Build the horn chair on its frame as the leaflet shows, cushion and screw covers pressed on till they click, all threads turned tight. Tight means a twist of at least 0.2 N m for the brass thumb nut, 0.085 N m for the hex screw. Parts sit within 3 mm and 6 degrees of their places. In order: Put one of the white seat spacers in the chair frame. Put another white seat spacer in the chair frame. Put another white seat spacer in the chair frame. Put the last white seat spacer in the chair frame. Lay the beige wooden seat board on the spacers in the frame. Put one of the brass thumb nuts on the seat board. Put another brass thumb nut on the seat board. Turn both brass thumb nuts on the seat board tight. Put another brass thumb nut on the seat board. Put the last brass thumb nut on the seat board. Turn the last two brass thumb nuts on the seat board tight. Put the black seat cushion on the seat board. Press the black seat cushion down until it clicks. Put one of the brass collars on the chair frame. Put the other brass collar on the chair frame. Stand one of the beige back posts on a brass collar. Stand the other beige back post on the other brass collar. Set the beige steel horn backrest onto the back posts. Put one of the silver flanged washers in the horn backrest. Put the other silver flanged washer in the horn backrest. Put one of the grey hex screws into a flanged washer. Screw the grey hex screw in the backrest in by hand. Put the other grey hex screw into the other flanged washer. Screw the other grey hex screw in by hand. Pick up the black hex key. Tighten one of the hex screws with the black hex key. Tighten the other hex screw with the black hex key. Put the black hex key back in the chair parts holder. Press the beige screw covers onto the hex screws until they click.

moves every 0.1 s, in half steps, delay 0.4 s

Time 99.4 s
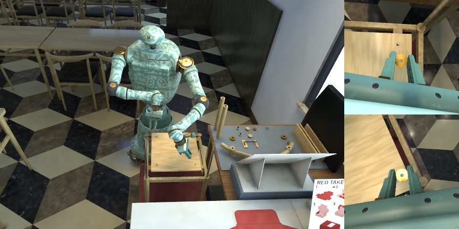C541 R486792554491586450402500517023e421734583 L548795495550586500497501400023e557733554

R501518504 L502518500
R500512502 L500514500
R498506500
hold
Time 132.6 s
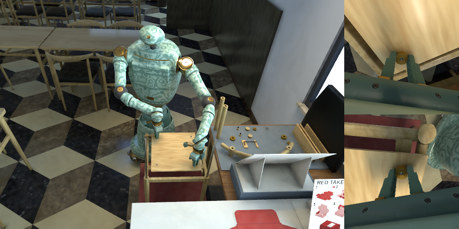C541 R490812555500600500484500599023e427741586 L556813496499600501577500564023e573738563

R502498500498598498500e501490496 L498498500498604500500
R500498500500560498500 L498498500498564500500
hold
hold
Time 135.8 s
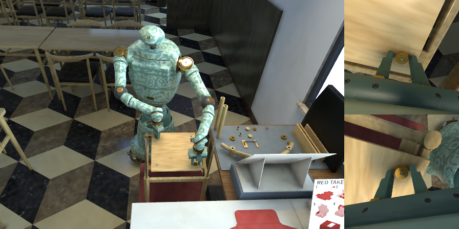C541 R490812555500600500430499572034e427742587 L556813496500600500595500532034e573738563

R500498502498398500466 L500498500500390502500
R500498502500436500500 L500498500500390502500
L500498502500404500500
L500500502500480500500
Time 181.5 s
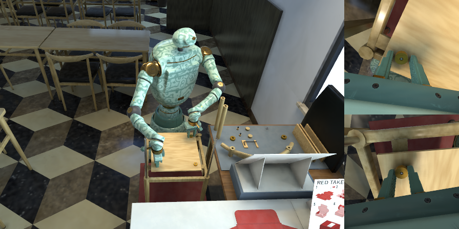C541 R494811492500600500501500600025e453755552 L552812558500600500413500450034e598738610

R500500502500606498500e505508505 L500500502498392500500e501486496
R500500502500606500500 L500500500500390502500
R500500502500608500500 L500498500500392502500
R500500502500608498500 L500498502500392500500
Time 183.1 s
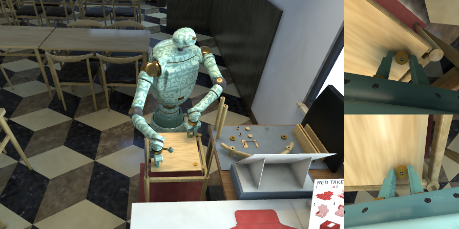C541 R494812492500600500536500407025e455758553 L552812558500600500580500560034e597727606

R500498500500392500500 L500500502500482500500
R500498500500392500500 L500500500500562500466
R500498500500394502500e502502500 L500500500500602500500
R500498502500394502500 L500500502500610500500
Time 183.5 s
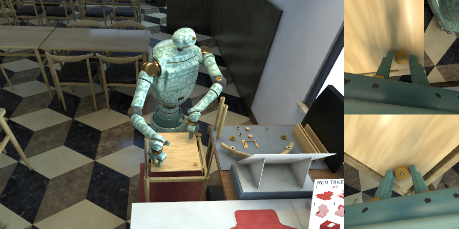C541 R494812492500600500592500460035e454757553 L552812558500600500512500599034e596724605

R500500502500394500500 L500498502500608500500e503512505
R498498500500392500500 L500498502500608498500
R500498502500392502500 L500498502500610498500
R500500502500392502500 L500498502500610500500
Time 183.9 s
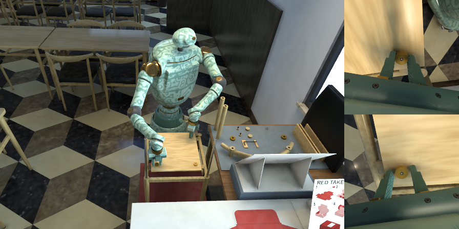C541 R494812492500600500592500539035e454757553 L552812558500600500553500585025e597727606

R500498500500394500500 L500498502500608500500
R500498500500400500500 L500498500500600498500
R500498502500438500500 L500498500500562498500
R500498502500478500500 L500498502500522498500
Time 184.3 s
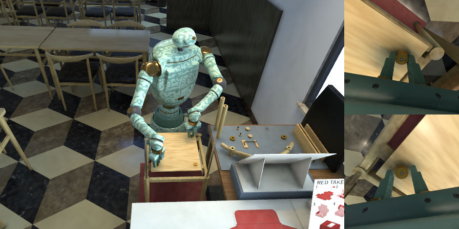C541 R494812492500600500535500594035e453755552 L552812558500600500598500519025e598730608

hold
L500498502500500500500
hold
hold
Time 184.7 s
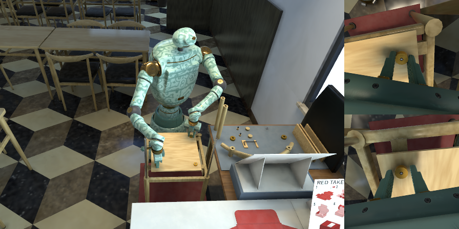C541 R494812492500600500478500598035e453755552 L552812558500600500592500462025e598732608

R500500500500456500500 L498498502500546500500e498498498
R500500500500426500500 L498498502500592498500
R500498500500484500500 L498498502500606498500
R500498502500562500465 L498498502500608500500
R500498502500600500500e503508505 L498498502500608500500
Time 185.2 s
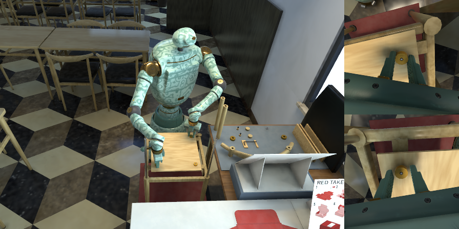C541 R494812492500600500474500597035e453755552 L552812558500600500590500457025e598732608

R500498502500608500500 L498498502500608500500
R500498502500608500500 L498498502500610500500
R500498502498606500500 L498498502500610498500
R500498502498606500500 L498498502500608498500e498504502
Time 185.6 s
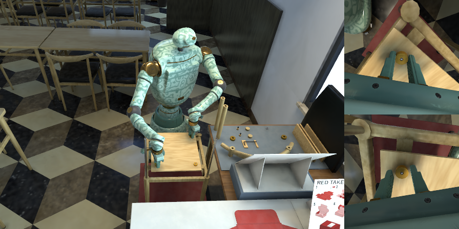C541 R494812492500600500480500598025e453755552 L552813558500600500532500405025e598735609

R500498502500608498500 L498498502500608500500
R500498502500608498500 L498498502500608500500
R500498502500606500500 L500498502500608500500
R500498502500606500500 L500498502500610500500
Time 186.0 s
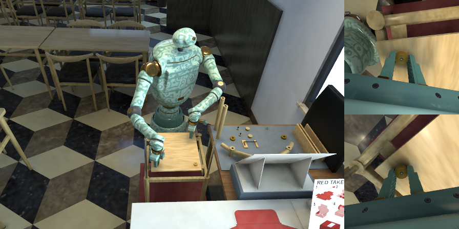C541 R494812492500600500557500582025e453756552 L552813558500600500453500412025e598737610

R500498502500608500500 L500498502500610498500
R500498502498608500500 L500498502500608498500
R500498502498608498500e505508507 L500498502500608498500e498502500
R500498502500606498500 L500498502500608498500
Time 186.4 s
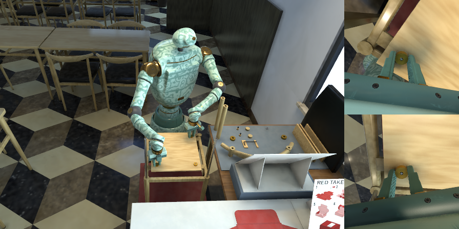C541 R494812492500600500599500516024e454756552 L552813558500600500403500474025e599740611

R500498502500606500500 L500498502500594498500
R500498502500606500500 L500498502500518498500
R500498502500592500500 L500498502500436500510
R500498502500518500500 L500498502500398500500
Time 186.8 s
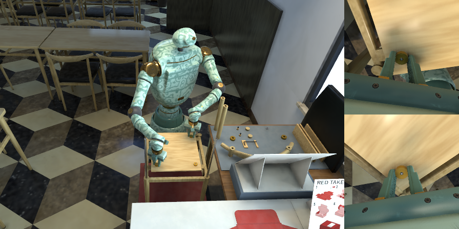C541 R494812492500600500579500439024e455758553 L552813558500600500415500553025e598741612

R500498502500438500511 L500498502500390500500e503488494
R500498502500400500500 L500500502500392500500
R500498502500392500500 L500500500500392500500
R500498500500392500500 L500498500500392500500
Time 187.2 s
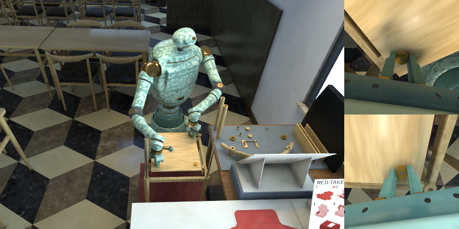C541 R494812492500600500524500403023e455758553 L552813558500600500413500549035e598741612

R500500500500392500500 L500498502500392500500
R500500502500392500500 L500498502500390500500
R500498502500392500500 L500498500500390500500e501486496
R500498500500392502500 L500498500498392500500
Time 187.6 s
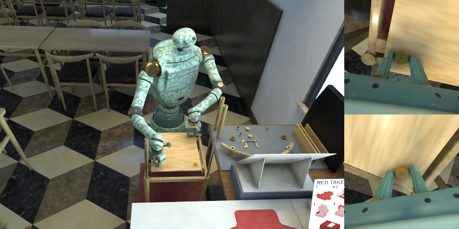C541 R494812492500600500582500443034e454757553 L552813558500600500405500469035e598739611

R500498500500394502500 L500500502498392500500
R500498500500394500500 L500500502500392502500
R500498500500394500500 L500498500500392502500e499486496
R500498500500392500500 L500498500500392500500
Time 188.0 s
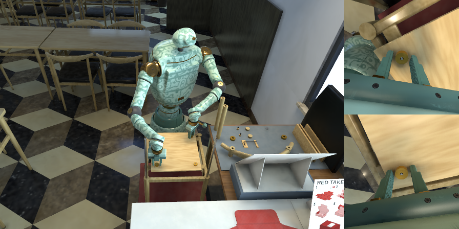C541 R494812492500600500598500520034e453756553 L552812558500600500458500409035e598737610

R500498502500392502500e502502500 L500498502500392500500
R500500502500392502500 L500500502500390502500
R500500502500392500500 L500498500500390502500
R500498500500394500500 L500498500500392500500e497484493
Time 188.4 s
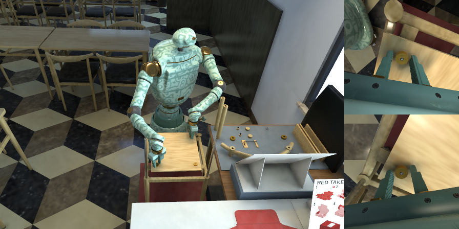C541 R494812492500600500554500584034e453755552 L552812558500600499537499407035e598734609

R500498500500408500500 L500498502500392500500
R500498500500484500500 L500500502500392502500
R500498502500564500466 L500500502500392502500
R500500502500600500500 L500498502500392500500e495480495
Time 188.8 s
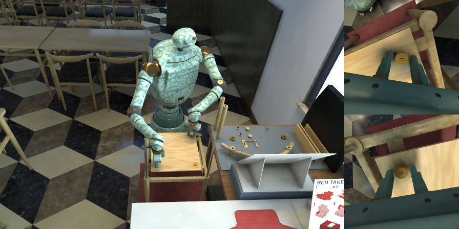C541 R494812492500600500475500597034e453755552 L552813558500600500593500464035e598732608

R500500502500606500500 L500498500500392500500
R498500502500608500500 L500498500500392502500
R500500502500608500500 L500498500500392502500
R500500502500608500500 L500498502500392500500
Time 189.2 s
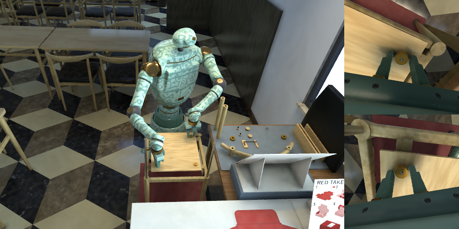C541 R494812492500600500480500598024e453755552 L552813558500600500590500543035e597728607

R500500502500598500500 L500500502500400500500e491478493
R500500502500562500500 L500498500498438500500
L500498502498476500500
L500498502500496500500
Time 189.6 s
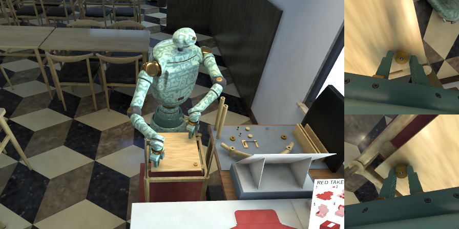C541 R494812492500600500558500582023e453755552 L552813558500600500530500595035e596725606

hold
hold
R500500502500544500500e503506505 L498500502500546500500
R500500502498588500500 L500500502500592500465
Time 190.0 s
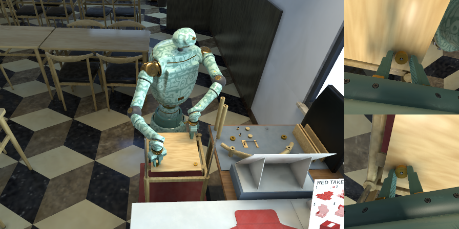C541 R494812492500600500584500555023e454756552 L552813558500600500492500600035e595723605

R499500504498606500500 L502498500500608500500
R499500504500608498500 L500498502500608500500
R499500504500608498500 L500498502500610498500
R499500504500606498500 L500498502500608498500
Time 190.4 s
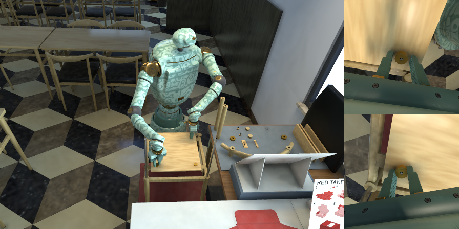C541 R494812492500600500594500534023e454756553 L552813558500600500515500599035e596725606

R500500502500606498500 L500498500500608500500
R502500502500606498500 L500498500500610498500
R502500502498608500500 L500498500500608498500e500508502
R502500502498594500500 L500498500500608498500
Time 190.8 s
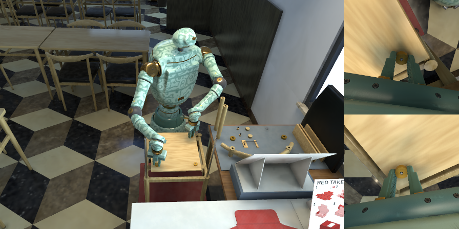C541 R494812492500600500590500456023e454757553 L552813558500600500583500556023e598729607

R502500502500516498500 L498498500500608498500
R502500502500436498511 L498498500500608498500
R502500502500400500500 L498498500500608500500
R500498502500392500500e500502502 L498498502500610500500
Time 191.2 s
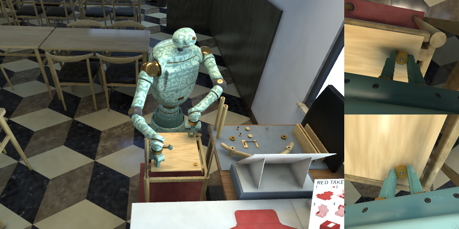C541 R494812492499600500532500405023e455758553 L552813558500600500598500478023e598732608

R500498500500392500500 L498498502500608500500
R500500502500392500500 L498498502500608500500
R498498500500392500500 L498498502500610500500e500504502
R500498502500392500500 L498498502500610498500
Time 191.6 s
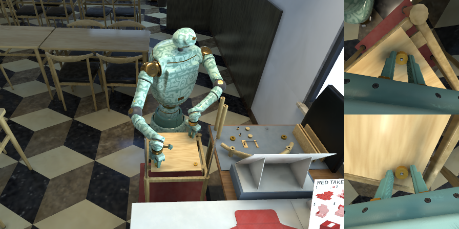C541 R494812492500600500569500427034e455758553 L552813558500600500551500414023e598735609

R500498502500394500500 L498498502500608498500
R498498502500394502500 L498498502500608500500
R498498500500392502500 L498498502500608500500
R500498500500392500500 L498498502500610500500
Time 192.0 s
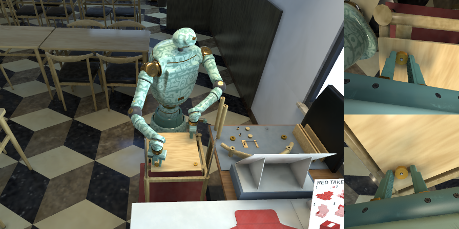C541 R494812492500600500600500500034e454757553 L552813558500600500472500404023e598737610

R500498500500394500500 L500498502500608498500
R500498502500394502500 L500498502500608498500
R500498502500392502500 L500498502500610498500e500502500
R500498500500392500500 L500498502500608498500
